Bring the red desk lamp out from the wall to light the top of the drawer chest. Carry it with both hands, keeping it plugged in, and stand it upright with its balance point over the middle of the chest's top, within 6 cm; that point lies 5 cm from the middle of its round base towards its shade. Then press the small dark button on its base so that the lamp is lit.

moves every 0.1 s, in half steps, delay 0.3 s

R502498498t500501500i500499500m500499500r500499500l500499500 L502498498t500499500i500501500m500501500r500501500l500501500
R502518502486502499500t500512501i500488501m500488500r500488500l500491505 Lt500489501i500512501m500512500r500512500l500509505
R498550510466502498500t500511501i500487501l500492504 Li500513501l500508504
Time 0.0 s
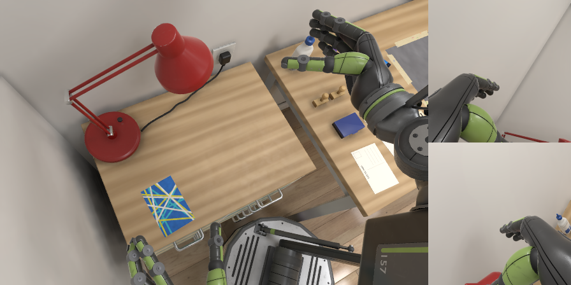C569 R545585324416524549553511584096t515488623i521606624m504606625r487607622l472604602e622546325 L502608254473509596589540521096t515512623i521394624m504394625r487393622l472396602e524653149

R496570518451502497500t500514501i500487501m500488500r500489500 Lt500485501i500513501m500512500r500512500
R496578520446504494500t500513500i500488500m500488500r500488500l501490504 Lt500487500i500512500m500512500r500512500l501510504
R499586512440506495500t500502500i500499500m500499500r500493500l500496502 Lt500498500i500501500m500501500r500507500l500505502
R502594502433508495500t500513500i500494500m500496500r500493500l500495501e505570567 Lt500487500i500507500m500504500r500507500l500506501
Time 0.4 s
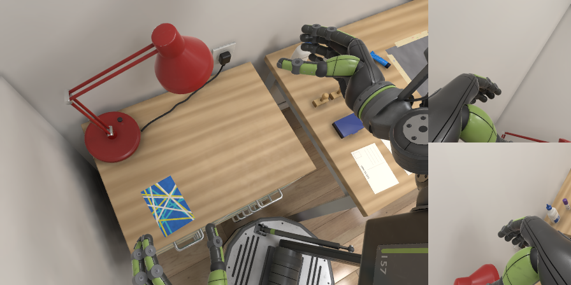C569 R544592325417533545554525581081t515498624i521593625m504596625r487596622l472596607e622548328 L502608254473509596589539521081t515502624i521407625m504405625r487404622l472404607e524653149

R504598491427512496500t500504500i500497500m500495500r500496500l500496500e508580565 Lt500496500i500503500m500505500
R506594483425514495500t501515500i500492500m500495500r500497500l500498500 Lt500485500i500508500m500505500r500503500
R510586476425516497500t502529494i500484498m500490498l499501499 Lt502471494i500516498m500510498
R511576470427518498500t500497500i500501500m500498500 Lt500503500i500499500m500502500
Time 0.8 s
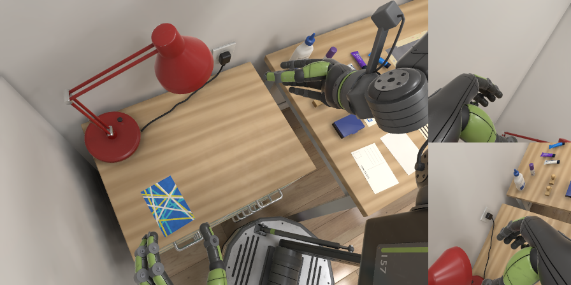C569 R544614327421554528559557557063t515510625i521586626m504589625r488586622l473587610e623561342 L502608254473509596589540521063t515490625i521414626m504411625r488414622l473413610e524653149

R510568465429520498500i500505500 Li500495500
R511560461429520498500 Lm500497501
R509552461429522498500
R507544461429526498500
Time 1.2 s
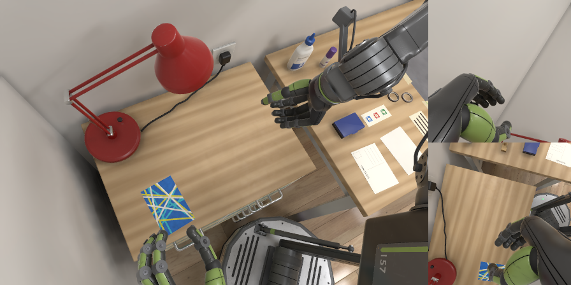C569 R545633321424564503564576509041t516524624i521578625m504581625r488584622l473583611e627579353 L502608254473509596589540521041t516476624i521423625m504419625r488416622l473414609e524653149

R505534462431528499500
R504526464431530499500
R501520467431532497500
R498512471433534497500
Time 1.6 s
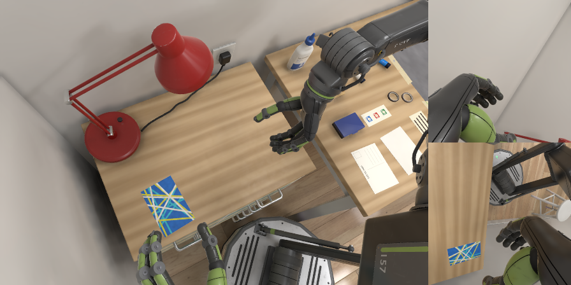C569 R547645312423561483562566456057t515511625i521583625m504583625r488584622l473583611e634599358 L502608254473509596589540521058t515489625i521417625m504417625r488416622l473414609e524653149

R497508479435536498500e546580480
R495506485435536498500
R494504490435536496500
R492502498436538494500
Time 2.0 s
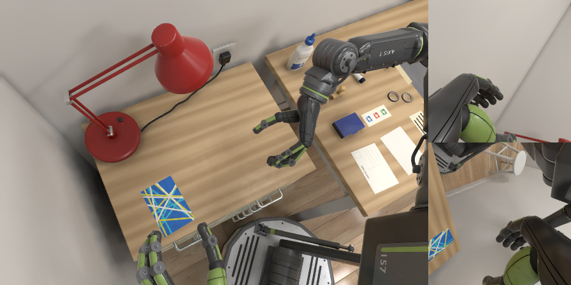C569 R546649306418551474545530416058t515511625i521583625m504583625r488584622l473583611e643618357 L502608254473509596589540521058t515490625i521417625m504417625r488416622l473414609e524653149

R491504504436540494500
R490506508438540492500
R489510512439540490500 L496500507498502502500
R486512515437542488500 L490504524495504505500
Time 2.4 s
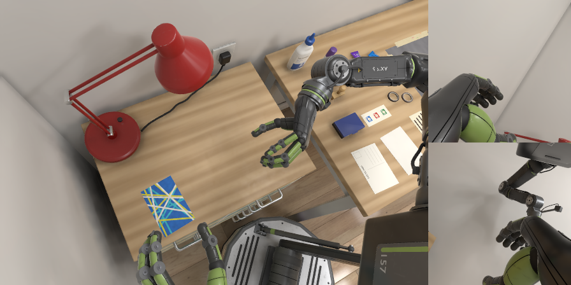C569 R544650306412541476518482403058t515511625i521583625m504583625r488584622l473583611e653635350 L502608254473509596589540521058t515490625i521417625m504417625r488416622l473414609e524653149

R484518515438540486500 L483506537492504508500
R484524515438538486500 L480508545490504510500
R479528510438536484500 L478508550488506509500e481484531
R474534504437532480500 L475510556485508511500e478478532
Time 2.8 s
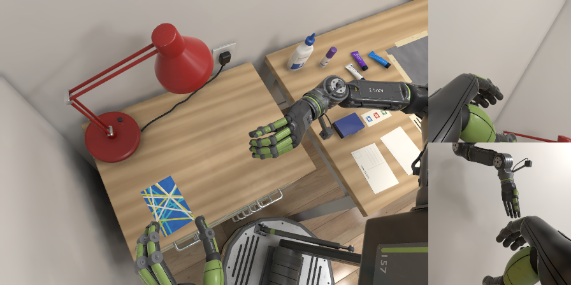C569 R541653309409539485486438423058t515511625i521583625m504583625r488584622l473583611e660649338 L501609258475511596589542518058t515490625i521417625m504417625r488416622l473414609e523653151

R464540498436528475500 L471512563483508513500e477478538
R451544489436524473500 L472512568483508513500e478478544
R431548486437522471500 L470512569485508513500e479474547
R410550492437520469500 L470512567485508513500
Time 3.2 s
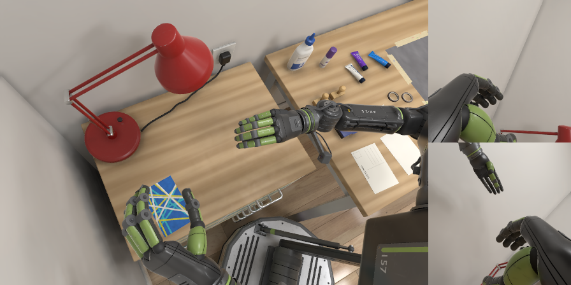C569 R536662312412546488460415467058t515511625i521583625m504583625r488584622l473583611e663660328 L495612271479520596585551509058t515490625i521417625m504417625r488416622l473414609e519650157

R395544503445520471500 L470512567483508513500
R390538516455522473500 L470510567483508513500
R389530530460526479500 L472510568483508513500
R390520543463528483500 L472510568484508515500e486462552
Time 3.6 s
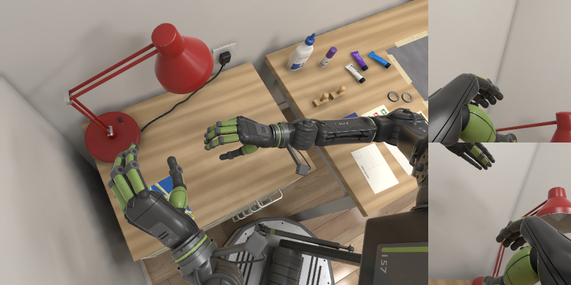C569 R519674310421556477440422517058t515510625i521583625m504583625r488584622l473583611e649669328 L489615287482530594580560496058t515490625i521417625m504417625r488416622l473414609e515645168

R392512551464532486500 L473510566484508515500e488458555
R391508555464538488500 L473510566483508513500e491456557
R393504556463542490500 L475508564485506511500e495456556
R397500555462544494500e377510429 L477506558487506511500e499460557
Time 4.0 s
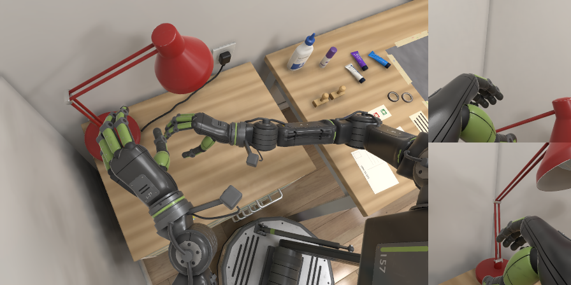C569 R495681317425560474436443552058t515510625i521583625m504583625r488584622l473583611e624676328 L483619303485540590573567483058t515490625i521417625m504417625r488416622l473414609e511638179

R405498548464546496500e378498423 L480508553487506511500
R415496538466546498500e386482433 L481506549488506509500
R429494525467542499500e401468455 L484504544490504508500
R443494518473536500500e420460474 L486502536490504508500
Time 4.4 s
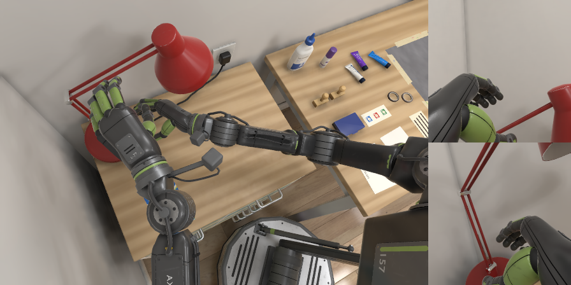C569 R471683329422559479454468583058t515510625i521583625m504583625r488584622l473583611e598680316 L477622317486549586565570471058t515490625i521417625m504417625r488416622l473414609e510628191

R455492510479532501500e434460483 L489504532490504506500
R464492504483528502500e443462487 L489502530492502506500
R478494499487520501500e461472491 L493502521495502505500
R492494498
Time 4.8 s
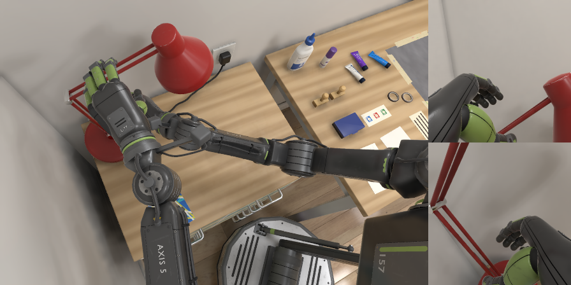C569 R456683334418556489481490598058t515510625i521583625m504583625r488584622l473583611e577674305 L473624327486555582559571462058t515490625i521417625m504417625r488416622l473414609e512621202

hold
hold
hold
hold
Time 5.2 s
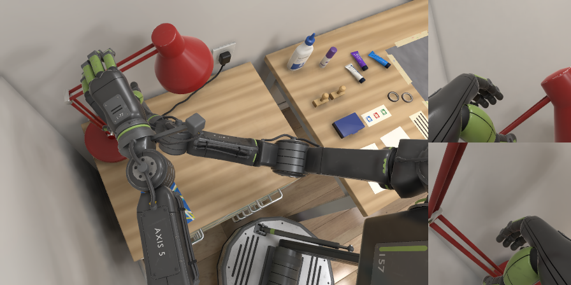C569 R451683334416554495492497600058t515510625i521583625m504583625r488584622l473583611e569669304 L472625331486558580557571459058t515490625i521417625m504417625r488416622l473414609e514617208

hold
R502494498 L503496495
L503494495
hold
R503496497
hold
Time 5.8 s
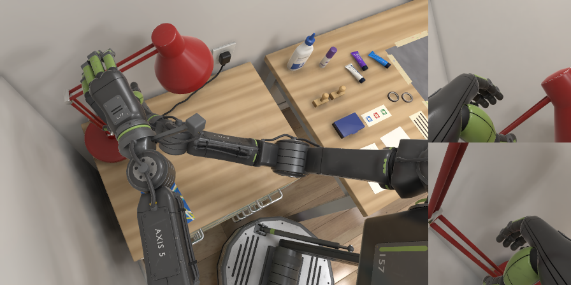C569 R452682334416554495492497600058t515510625i521583625m504583625r488584622l473583611e569669304 L472625331486558581557571459058t515490625i521417625m504417625r488416622l473414609e514617208

R500500498t500505500i500495500m500495500r500495500l499503498 L504500499t500494500i500505500m500505500r500505500l500505500
R492510498l499503498 L505506507
R484520496t500505500i500495500m500495500r500495500l499503498 L506514518t500494500i500505500m500505500r500505500l500505500
R478528497t500504500i500495500m500495500r500495500l499504498 L504518526t500496500i500505500m500505500r500505500l500505500
R474530498t500504500i500495500m500495500r500495500l499504498 L504520528t500496500i500505500m500505500r500505500l500505500
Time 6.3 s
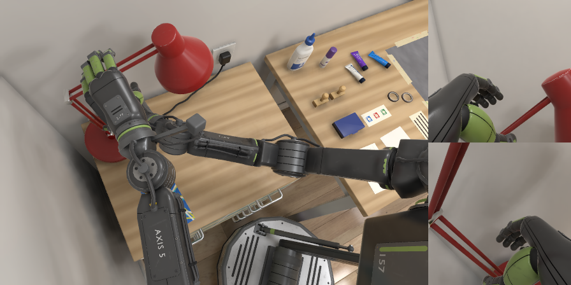C569 R452683334416554495492497600056t515511625i521583625m504582625r488583622l473582611e570669304 L472625331486558581557571459056t515489625i521418625m504417625r488417622l473415609e514617208

R474522498t500504500i500495500m500495500r500495500l499504498 L501518523t500496500i500505500m500505500r500505500l500505500
R479516495t500504500i500495500m500495500r500495500l499508498 L500514518t500496500i500505500m500505500r500505500l500505500
R482510496t500505500i500495500m500495500r500495500 L499510514t500496500i500505500m500505500r500505500l500505500
R486506497i500495500m500495500r500495500 L500506510t500495500i500505500m500505500r500505500l500505500
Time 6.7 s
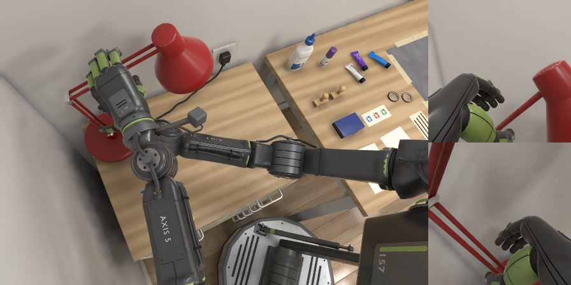C569 R447689334416554495492497600043t515517625i521576626m504575625r488576622l473582611e565666302 L473629337486558580557571459043t515482625i521425626m504424625r488424622l473422609e517620215

R493500496t500505500i500495500m500495500r500495500 Lt500495500i500506500m500505500r500505500l500505500
Rt500505500i500495500m500495500r500495500 L502498498t500495500i500506500m500505500r500505500l500505500
Rt499505500i500495500m500495500r500495500 Lt500495500i500506500m500505500r500505500l500505500
Rt499505500i500494500m500495500r500495500 Lt500495500i500506500m500505500r500505500l500505500
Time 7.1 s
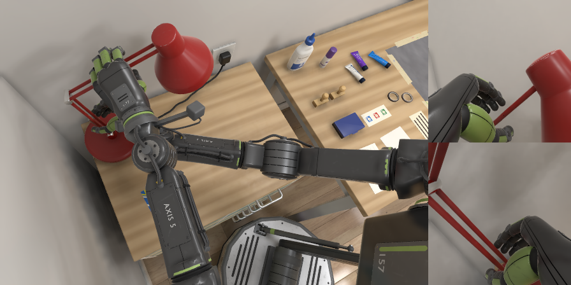C569 R442692334416554495492497600032t515522625i521569626m504569625r488570622l472590609e560660300 L472632341486558580557571459032t515477625i521431626m504431625r488430622l472428609e521622221

Rt500505500i500494500m500499500r500495500 Lt500495500i500506500m500505500r500505500l500505500
Rt500505500i500494500m500500499r500494500 Lt499495500i500506500m500505500r500505500l500505500
Rt500500499i500494500r500497500 Lt499494500i500501500m500505500r500505500l500505500
Rt501510497i500495498m500495498r500497499 Lt500494500i500500499m500505500r500505500l500505500
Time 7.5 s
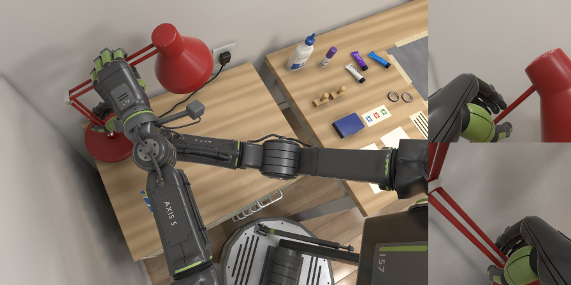C569 R442692334416554495492497600021t515528625i521563626m504564626r488564622l472590609e559660300 L472632341486558580557571459019t516471625i521438626m504437625r488436622l472435609e522622221

Rt503526490i499487494m500490497r500495498l501499500 Lt500494500i500500499m500501500r500505500l500505500
R503496497t505540481i499480490m500487495r501493497l501498501 Lt501490496i500509497m500503498r500506500l500505500
Rt505540479i499479490m501487495 Lt503475489i499518494m500508496
Rt505539480i498481491l500498501 Lt505462479i498525490m501512494
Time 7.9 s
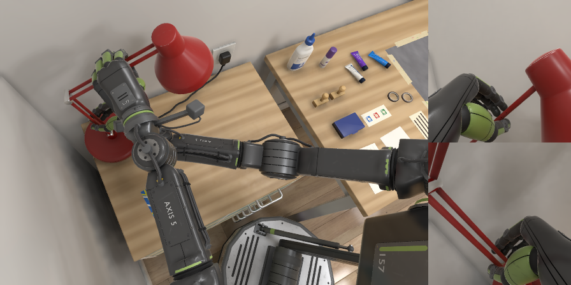C569 R442692334416554495492497600017t515529624i521559626m504564625r487561622l472590609e559660300 L472632341486558581557571459010t515466625i521440626m504442626r488442622l472441609e522622221

Rt504537481l500499500 Lt505461478i498525489m501512494
Rr500493498l500501500
Rl500501500
hold
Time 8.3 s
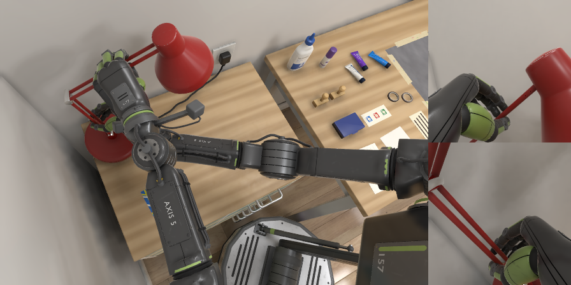C569 R441693334417555495492496600010t516534623i522556624m504562625r488562621l473587610e559659299 L472632341486557581557571459006t516463624i522441626m504443625r488448622l472446609e522623221

R508492500 L501492494
R508482500 L501480494
R510468500 L504466493
R517452498 L513452489
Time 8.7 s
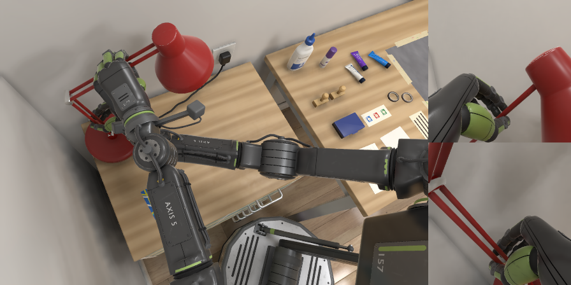C569 R441693334417555496492496600009t516534623i519556624m505561625r487562621l472588610e559659299 L472632341485557581557572460005t516462624i521441626m505443625r488448622l472446609e522624221

R530444494t503531484i501483493r502489496 L528450486498498500500
R552452489501496504500t502522488i501482492m500494497r501497499 L552466487498496500500t504465480
R571474485502494502500t502516492i502480491m500496499e564548533 L574482488498496500500
R586490485500492500500t502517492i502478490m500495499e576544554 L587480487498496500500e488490481
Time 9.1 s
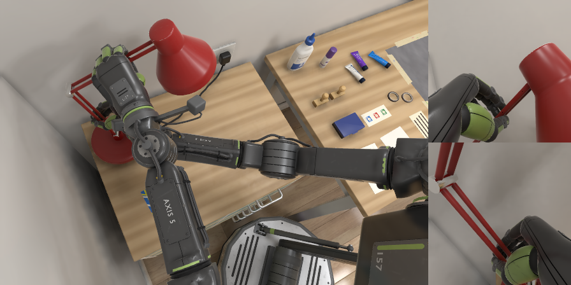C569 R442690334417556495493497600000t516545619i518554623m505555622r487558620l472587610e561662300 L472628342485557581557572460001t515460623i521444625m505445624r488448622l472446609e521620220

R590492482500490500500e582540547 L589482487500494500500t506465480m500507497e491482486
R593496478500490500500t503519490i499478489m500495498e581538533 L591486488500494500500e497488495
R591494478500492500500i500477489m500494498e579532524 L593486486500496502500e502496502
R589494479502492500500e579526522 L589486485500494502500e504498509
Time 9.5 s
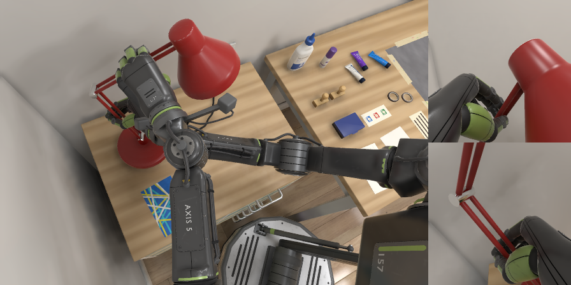C569 R456684332416554492489497599000t515549619i520554624m505553622r488555619l472587610e575672307 L485625339482557580559571462000t514461623i521444625m505446624r488448622l472446609e517620214

R586494481502492500500e579520522 L587486487500494500500e509498516
R584496482502492500500i499476488e575514521 L584488490498496500500e512498521
R580496483502492500500e574510519 L580488491498496502500e513498523
R571498483502494500500t503520490e566504517 L572488490500496502500e513498523
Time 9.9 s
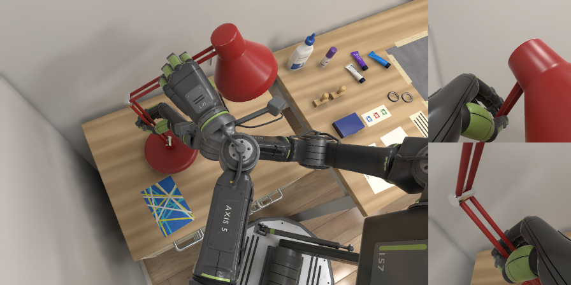C569 R475684328417554487483498599000t515548619i520554624m504551623r488555619l472587610e594680313 L504624337477557579561572466000t514461623i521444625m504447624r488448622l472446609e517621214

R563500486502494500500 L562492489500496500500e514500522
R550510489i498476487 L547502490500498500500e512502519
R537522492500498500500i498475487m500495497 L532512493500498500500e509508512
R522534495t502520490 L513520495e507514506
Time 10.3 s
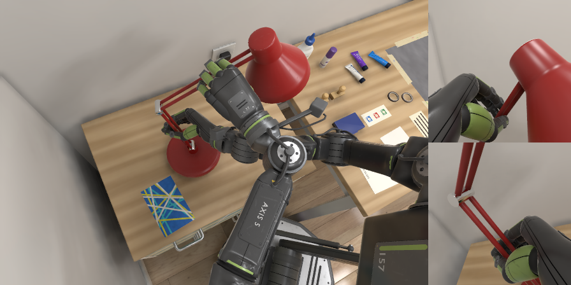C569 R492684324418554483478497597000t515548619i521554624m504551623r488555619l472587610e610682317 L521625336473557577562572469000t515461623i521444625m504447624r488448622l472446609e520622218

R511538498500500498500 L497526495e502510500
R504534499 L488530497
R502528498i497475487m501495498 L484530498t502467481i498524488m500509495
Lt503467480i498524488r501506497
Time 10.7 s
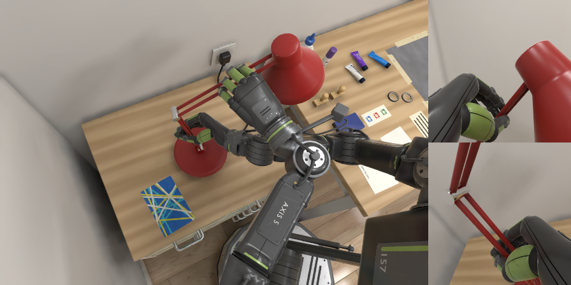C569 R500687323418554481475497597000t515549620i522553624m504550622r488555619l472587610e618683317 L531627335472556578562572471001t517461623i521444625m504446624r488448622l472446609e522625221

R498512500i497475486m501494497
Rt503520490i497474486
L478520499
hold
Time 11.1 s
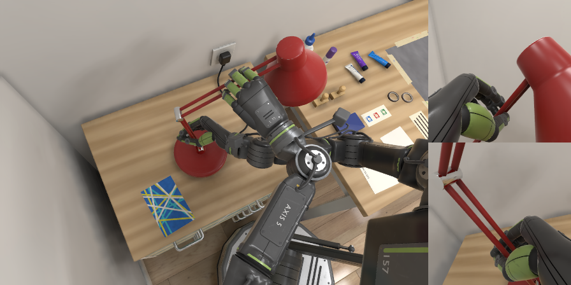C569 R501691323418554481475497597000t514549620i522552625m504550623r488555619l472587610e620683316 L532629334471555578562573471000t519458622i523442626m504443624r488448622l472446609e522626221

Ri497474485m501494497 L480520496
R501508496i497473485 L491520494497498497500
R505506497 L502520492498498500500
R509504496 L512518491500498502500
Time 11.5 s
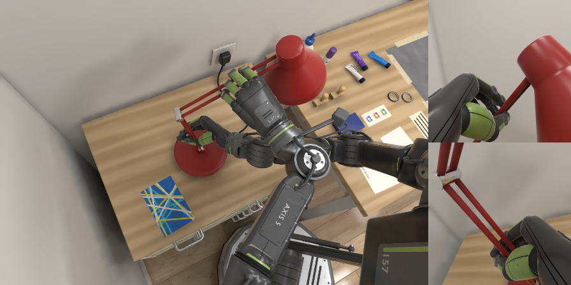C569 R501691323418554481475497597000t514548620i522552625m504550623r488555619l472587610e620683316 L532629335472555578561573470000t520457621i524442626m504442624r488448621l472446609e522626221

R509504496t504521489 L519516490500498502500
R509502496 L519512490500500502500
R509498496 L519508490502500502500t501468482i496523489
R507496495i497473484 L516504491e508522502
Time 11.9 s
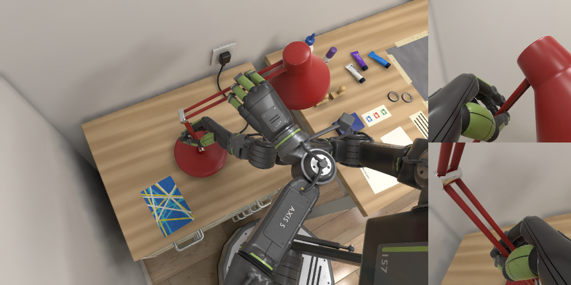C569 R502692322418555481475497597000t514548621i521552625m504550623r488555619l472587610e621683316 L536631333470554579559575471000t520457621i524442626m504442624r488448621l472446609e523627222

L514502493500500500500e510526502
R505494497 L510500494e506514501
L506500493t504467480m501511496r501505498e502504500
L503498495
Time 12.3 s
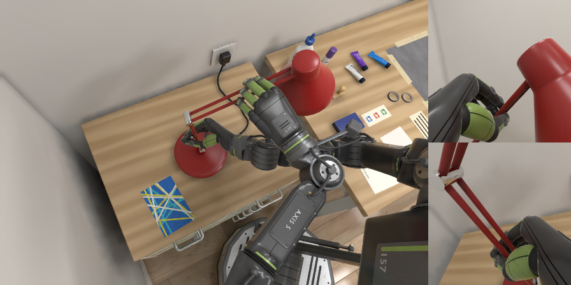C569 R504692322418555481475497597000t514548621i521551625m504550623r488555619l472587610e623684316 L540632332468552579557577472001t518458622i520442626m503442624r488448621l472446609e524631223

hold
Ri497473484
Rt505521490 L503498497500502498500
hold
hold
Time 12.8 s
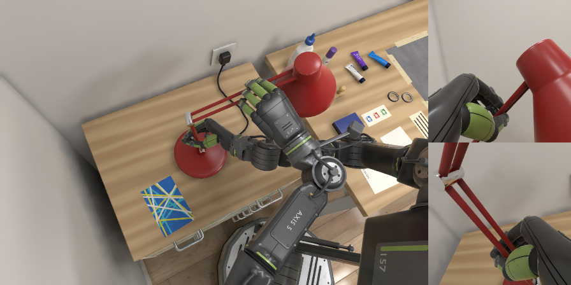C569 R504692322418554481475497597000t514548621i521551625m504550623r488555619l472587610e624684315 L541632331467552579557578473001t517458622i519442626m503442625r488448622l472446609e525633223

Rt505521489m500494497 L503492495500500500500
Ri497472484
Ri497472483
Rt506522489
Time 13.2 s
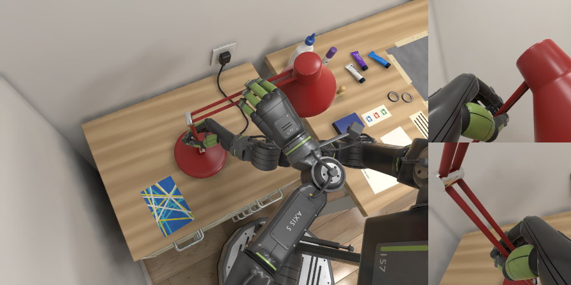C569 R504692322418554481476497597000t514547621i521551625m504550623r488555619l472587610e624684315 L541632331468551580556578473001t517458622i519442626m503442625r488448622l472446609e525633223

L503492495500500500500t506466480r500504498
hold
Rt506522488
Lr500503499
Rt505521488i498473484 L503492495500500500500
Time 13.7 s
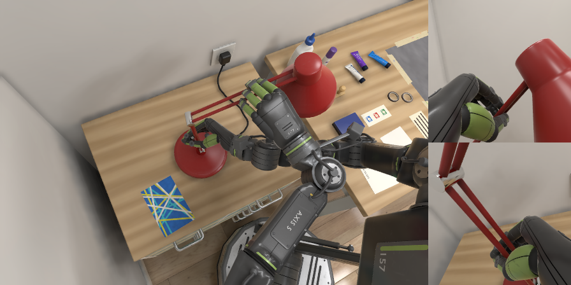C569 R504692322418554481475497597000t514547621i521550625m504549623r488555619l472587610e624684315 L541632331467551579555579473001t517458622i519442626m503443625r488448622l472446609e525633223

Rt505520488i498474484
Rm500495497 Lr500501499
R505496497t505519488i499475484
Ri500476484m500496497
R505498497t502507494i501490495m500499500 L503496497t503481492i501512496m501505498r500501500
Rt498496499i503505503m499503502 Lt500499500i500501500m500501500
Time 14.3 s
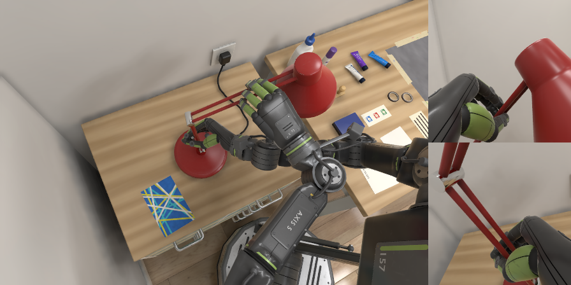C569 R504692322418554481475497597000t513547620i521550624m503549623r488555619l472587610e624684315 L541632331466550579555579473001t517458622i519442626m503443625r487448622l472446609e525633223

Rt497493499i503508503m499505502r500503500l500502499 Lt500502500i499498500m500498500r500498500l500498500
Rt496491500i500510503m498507501r500505500l500504499 Lt500503500i499496500m500495500r500496500l500495500
Rt498484502i500514501m498515502r500508501l500510496 L501500496t500510500i500490499m500489500r500484500l500485500
Rt501478504i499521501m498518502r500513502l499515494 Lt499519501i501486500m500485501r500479500l500484500
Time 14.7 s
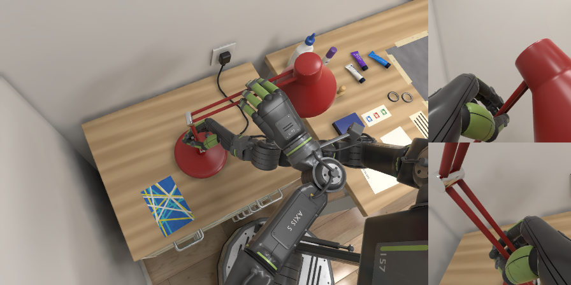C569 R504692322418554481475497597000t514546618i524549624m502549623r488555619l472587610e624684315 L541632331466550580555579474002t517460622i520441626m503443625r487448622l472446609e525633223

Rt502482504i500516500m500519502 Lt498516501m500489500r501484500
Rt502488503i498509499r500507501l500505498 L500500498i501495500m501494500l501491500
Rt502495502m500508501r500505500l501498501 Lt499502501i501499500
Rr500504500l501495502
